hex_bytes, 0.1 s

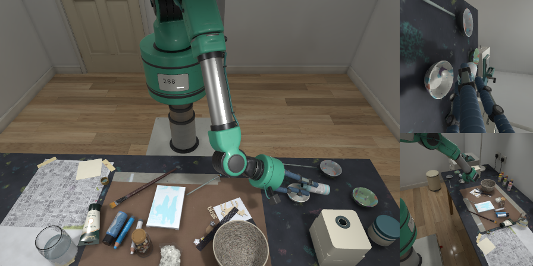R 331 682 477, 88 47 4, 35 -70 62, 33. Camera 750, -2 68 73, 100 2 0

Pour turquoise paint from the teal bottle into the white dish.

8007F480179F7BF7E0D91
